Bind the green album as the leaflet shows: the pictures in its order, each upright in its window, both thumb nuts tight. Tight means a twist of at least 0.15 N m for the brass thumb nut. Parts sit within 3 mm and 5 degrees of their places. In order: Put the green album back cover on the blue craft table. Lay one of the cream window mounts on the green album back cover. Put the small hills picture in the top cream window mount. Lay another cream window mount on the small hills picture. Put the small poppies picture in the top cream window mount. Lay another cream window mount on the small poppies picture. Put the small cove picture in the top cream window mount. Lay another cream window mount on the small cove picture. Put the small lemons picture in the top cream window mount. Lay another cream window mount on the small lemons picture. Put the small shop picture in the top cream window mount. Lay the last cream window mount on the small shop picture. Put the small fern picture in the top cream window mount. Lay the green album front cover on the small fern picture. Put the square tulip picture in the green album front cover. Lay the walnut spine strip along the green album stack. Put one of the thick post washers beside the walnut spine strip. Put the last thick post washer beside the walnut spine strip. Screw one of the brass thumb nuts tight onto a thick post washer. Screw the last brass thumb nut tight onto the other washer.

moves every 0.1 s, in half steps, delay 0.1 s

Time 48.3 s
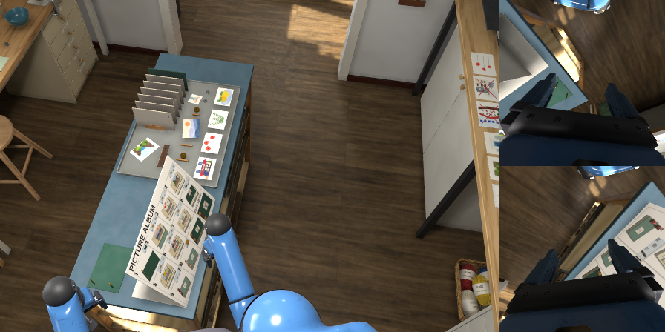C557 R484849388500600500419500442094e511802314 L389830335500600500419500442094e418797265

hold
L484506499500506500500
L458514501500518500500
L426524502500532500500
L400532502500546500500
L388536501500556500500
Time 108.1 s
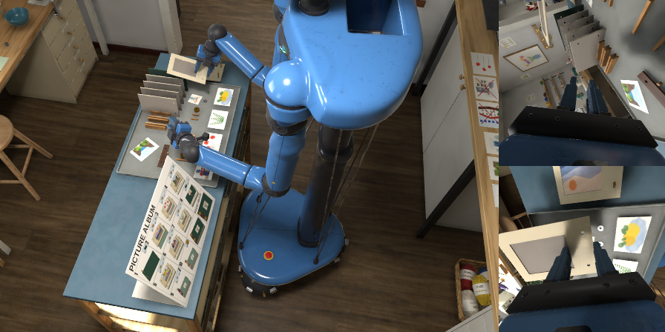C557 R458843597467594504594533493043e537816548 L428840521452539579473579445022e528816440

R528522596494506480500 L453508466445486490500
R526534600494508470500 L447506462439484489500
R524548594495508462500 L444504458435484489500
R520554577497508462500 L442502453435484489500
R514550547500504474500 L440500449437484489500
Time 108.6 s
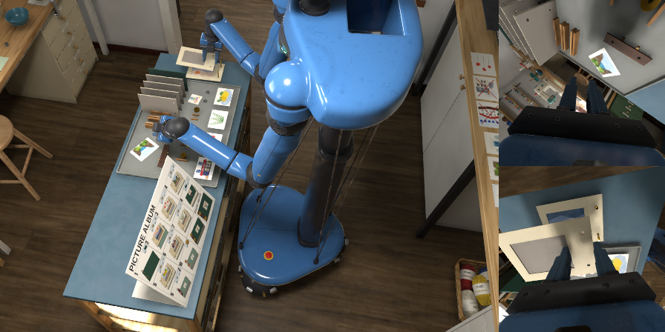C557 R465852620491600500599509486043e525813562 L416841511449574544487544411022e516814447

R508538519501502488500 L442496449441484489500
R504520504 L450494454449488492500
L463494467463492493500
L483496483482496495500
L498498496494500498500
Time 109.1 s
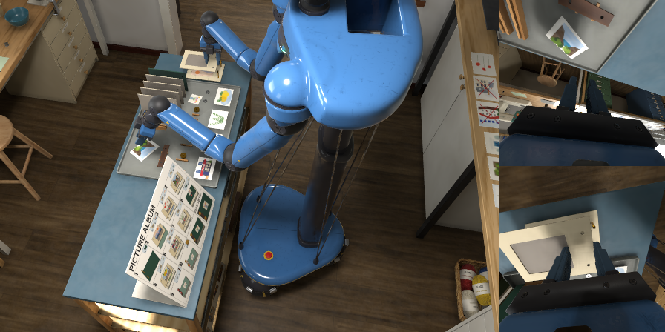C557 R466859625500600500599500485043e521811567 L402840500453588501500501400022e496806460

hold
hold
L500500500
hold
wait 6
R510502499
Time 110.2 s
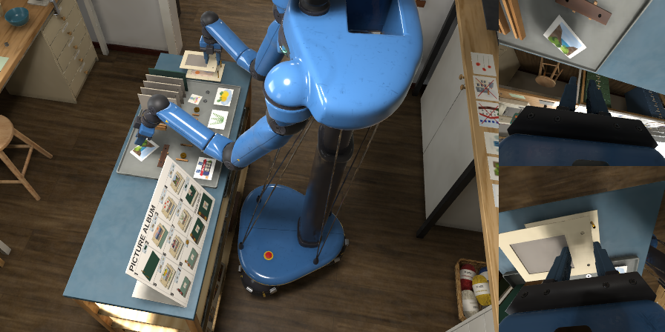C557 R466859625500600500599500485043e520811567 L402840500453588500500500400022e496806460

R522506498
R526508498
R522508498
R514510497
R504510500
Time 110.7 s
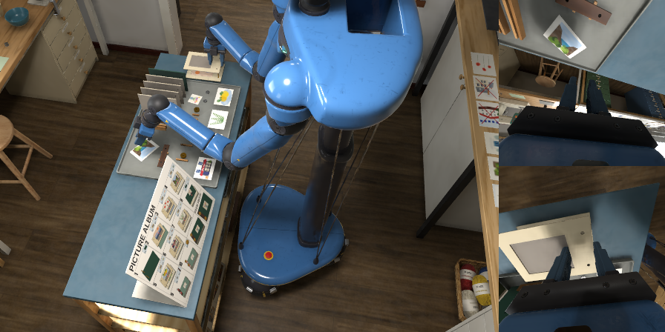C557 R471861625499600500599501485043e523812565 L402840500453588500500500400022e496806460

R500512500
R500512500
hold
hold
hold
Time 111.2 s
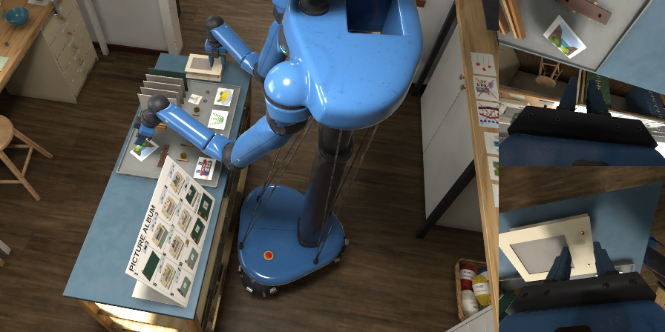C557 R472864624500600500599500485043e524813564 L402840500453588500500500400022e496806460

hold
R500500500
hold
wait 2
R500516500
R500534500
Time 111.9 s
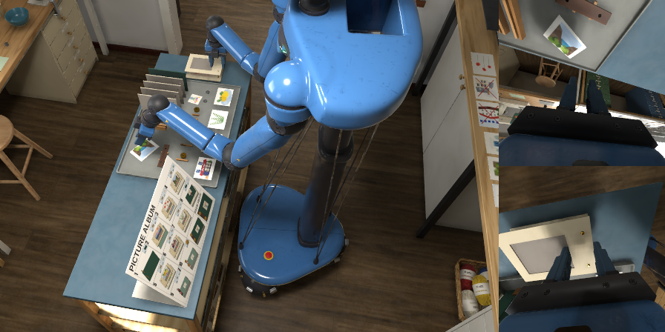C557 R472866624500600500599500485043e524813564 L402840500453588500500500400022e496806460

R500542500
R500538500502500500513
R500522500
R500506498500500500500
hold
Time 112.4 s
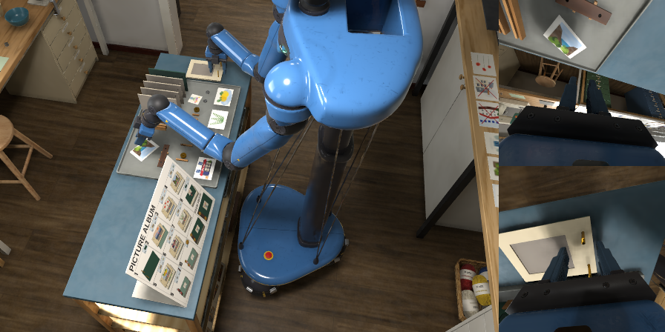C557 R472873625500600500599500485056e524813564 L402840500453588500500500400022e496806460

hold
hold
R500472500
R500444500500500500530
R502438496500504500500
R501446486500510500500
